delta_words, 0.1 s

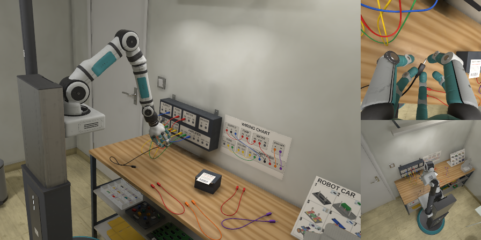R -45 753 1628, 38 91 17, 19 11 -98, 41, tips 0 -37 147, 35 -11 147, 22 30 147, -2 13 147, -11 -9 147. Base. Camera 1688, 3 34 94, 100 -9 0

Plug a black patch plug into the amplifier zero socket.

R right 25 down 45 near 10 tipaway 1 cw 6 tipright 1 close 15t500500500i500500500m500500500r497490497l505509497 B500500500
